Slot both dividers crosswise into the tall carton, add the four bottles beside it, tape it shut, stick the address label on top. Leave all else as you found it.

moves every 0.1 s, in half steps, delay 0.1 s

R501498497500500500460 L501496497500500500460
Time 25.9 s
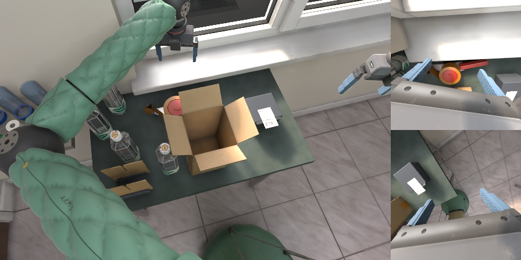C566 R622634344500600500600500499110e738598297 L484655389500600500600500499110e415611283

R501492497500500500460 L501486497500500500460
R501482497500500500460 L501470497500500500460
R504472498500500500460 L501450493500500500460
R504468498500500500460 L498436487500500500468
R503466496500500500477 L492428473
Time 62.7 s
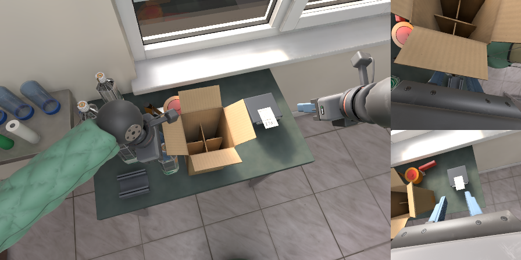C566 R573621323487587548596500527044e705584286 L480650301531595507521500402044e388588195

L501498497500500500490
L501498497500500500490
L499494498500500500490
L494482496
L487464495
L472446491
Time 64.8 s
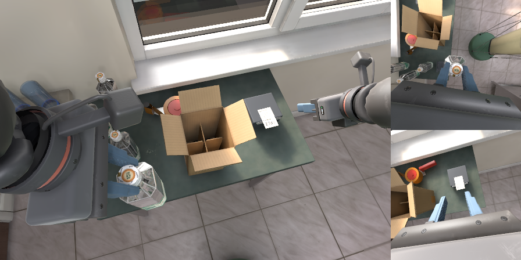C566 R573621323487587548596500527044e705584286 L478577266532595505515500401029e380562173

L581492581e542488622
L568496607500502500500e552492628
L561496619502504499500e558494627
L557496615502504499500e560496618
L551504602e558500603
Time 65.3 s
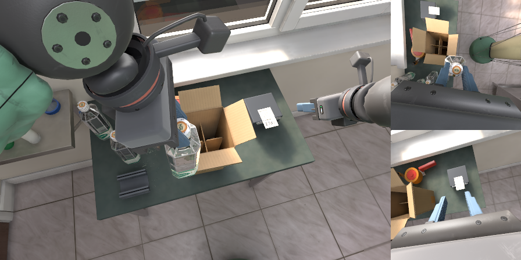C566 R573621324487587548596500527044e705584286 L495575287532595503511499401029e391558200

L540516580502502499500e550508582
L523526544e529514548
L509528518
L498520501
L496508497
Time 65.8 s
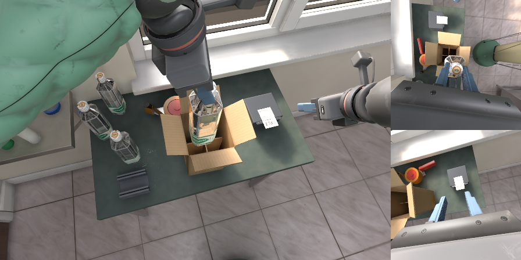C566 R573621324487587548596500527044e705584286 L505581305532595503510500400029e399558216

L496498497
hold
L499496498
hold
hold
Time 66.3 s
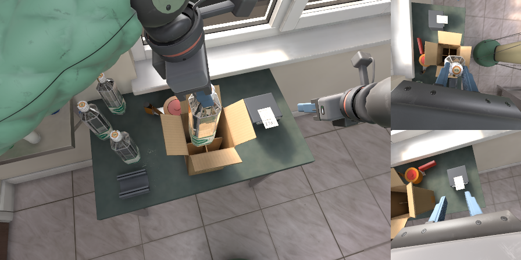C566 R573621323487587548596500527044e706584286 L504583305533595503510500400029e399559216

hold
hold
hold
L497492495
hold
hold
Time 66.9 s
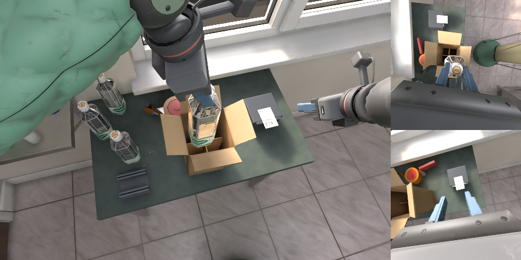C566 R573621323487587548596500527044e705584286 L504583305533595503510500400029e399559216

hold
hold
L500516500498504501500
L501540502496508502500
L501562502494508505500
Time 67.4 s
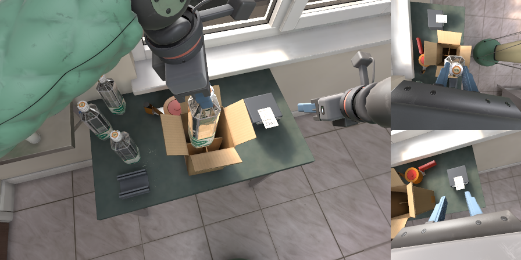C566 R573621323487587548596500527044e705584286 L504585305532595502508499400029e399560216

L501570502494508505500e513530523
L499570498495504503500e510532517
L500566496496502502500e505534511
L498560492e503532507
L499554494
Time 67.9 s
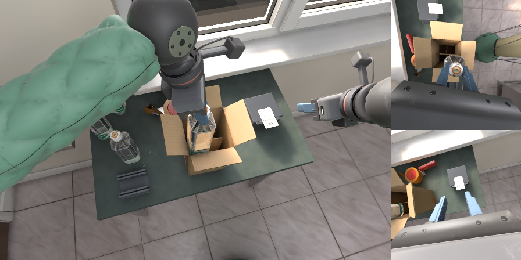C566 R573621323487587548596500527044e705584286 L504604305529596496504495400029e400567218

L496556495
L495562494502500499500
L493572490503500496500
L494582487505500496500e490548485
L495590489e496544491
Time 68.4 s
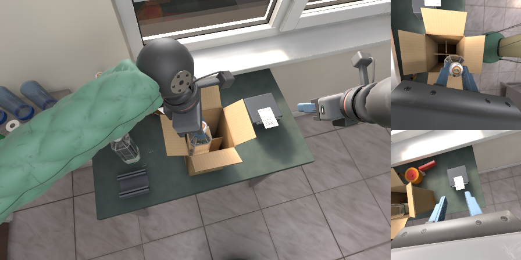C566 R573621323487587548596500527044e705584286 L503622304530595498503496400029e398576216

L497592493504500498500e500548496
L497588495e505548502
L498574496e506538504
L499550498
L499530498
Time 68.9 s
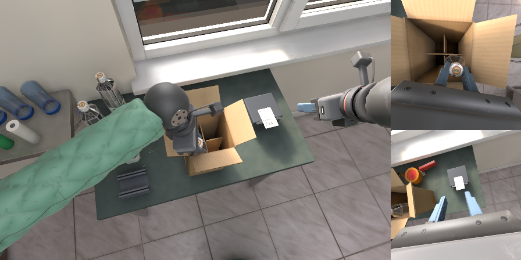C566 R573621323487587548596500527044e706584286 L503644303531595499503498400029e397586213

L498510496
L498500496
hold
hold
hold
hold
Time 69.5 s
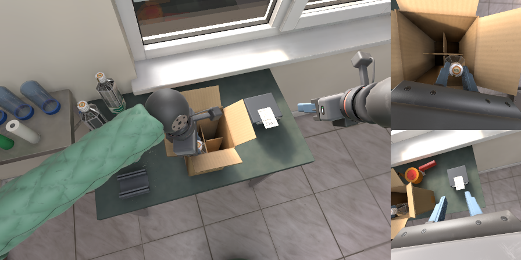C566 R573621323487587548596500527044e705584286 L503648303531595500503498400029e397588213

L501498497500500500510
L501498497500500500505
hold
hold
hold
hold
